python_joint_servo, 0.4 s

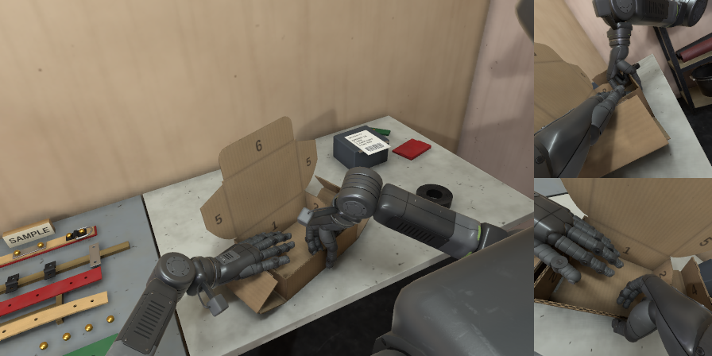R joints 35 13 -43 97 18 -89 44, 472 -36 18, -18 9 -98, 98 6 -18, 24, tips 15 23 124, 23 62 123, 6 62 123, -10 40 65, -22 39 57. L joints 41 39 -55 81 111 -47 -63, 477 101 7, 1 -42 -91, -33 86 -40, 28, tips 57 -104 74, 26 -140 101, 4 -153 102, -18 -145 97, -40 -124 85. Torso joints 310. Base. Camera -41 252 658, 77 -27 -58, -40 -91 -10
right.servo_j([0.607, 0.221, -0.757, 1.696, 0.315, -1.551, 0.773])
right.gripper.move(0.024)
right.move_thumb(0.015, 0.023, 0.124)
right.move_index(0.023, 0.062, 0.123)
right.move_middle(0.006, 0.062, 0.123)
right.move_ring(-0.010, 0.040, 0.065)
right.move_little(-0.022, 0.039, 0.057)
left.servo_j([0.713, 0.688, -0.960, 1.409, 1.931, -0.818, -1.105])
left.gripper.move(0.028)
left.move_thumb(0.057, -0.104, 0.074)
left.move_index(0.026, -0.140, 0.101)
left.move_middle(0.004, -0.153, 0.102)
left.move_ring(-0.018, -0.145, 0.097)
left.move_little(-0.040, -0.124, 0.085)
torso.move(0.310)
base.move(0.000, 0.000, 0.000)

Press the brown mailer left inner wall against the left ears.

right.servo_j([0.601, 0.220, -0.757, 1.684, 0.320, -1.541, 0.771])
right.gripper.move(0.041)
right.move_thumb(0.015, 0.018, 0.125)
right.move_index(0.024, 0.074, 0.126)
right.move_middle(0.006, 0.073, 0.126)
right.move_little(-0.021, 0.039, 0.059)
left.servo_j([0.781, 0.591, -0.949, 1.208, 1.985, -1.003, -1.257])
left.gripper.move(0.029)
left.move_thumb(0.058, -0.103, 0.075)
left.move_index(0.026, -0.144, 0.097)
left.move_middle(0.005, -0.154, 0.102)
left.move_little(-0.041, -0.123, 0.085)
